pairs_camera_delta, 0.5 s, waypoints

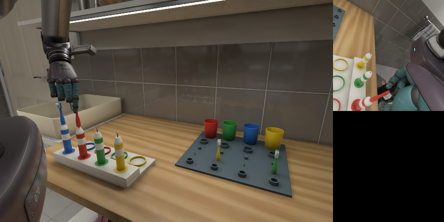R -276 -12 564, 2 97 23, 53 19 -82, 18, tips 15 24 124, 15 69 125, 6 44 75, -10 40 66, -22 39 60. Base. Camera 351, -3 -96 -29

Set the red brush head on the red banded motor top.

position x=+0 y=-1 z=-6 rotation rx=+8.7 ry=+21.7 rz=+6.6 grip=+1 thumb thumb_x=+0 thumb_y=+0 thumb_z=+0 index index_x=+0 index_y=+0 index_z=+0 middle middle_x=+0 middle_y=+0 middle_z=+0 ring ring_x=+0 ring_y=+0 ring_z=+0 little little_x=+0 little_y=+0 little_z=+0 | base forward=+0 left=+0 turn_left=+0.0
